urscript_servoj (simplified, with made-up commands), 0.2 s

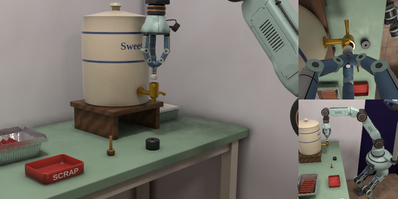R joints 33 21 63 8 87 -154, 467 -266 1074, 2 3 -100, -52 86 1, 2, tips 0 -8 146, 7 4 146, -9 5 146. Torso joints 156. Base. Camera 20 963 1202, 35 -92 -19, -94 -35 0
servoj([0.5686, 0.3598, 1.0965, 0.1385, 1.5144, -2.6808])
rq_move(252)
set_thumb([0.000, -0.008, 0.146])
set_index([0.007, 0.004, 0.146])
set_middle([-0.009, 0.005, 0.146])
set_torso([0.156])
set_base([0.000, 0.000, 0.0000])

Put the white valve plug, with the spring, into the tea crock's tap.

servoj([0.5729, 0.3626, 1.1103, 0.1472, 1.5045, -2.6874])
rq_move(222)
set_thumb([0.000, 0.011, 0.133])
set_index([-0.019, -0.009, 0.126])
set_middle([0.017, -0.010, 0.125])
set_base([0.000, 0.000, -0.0002])
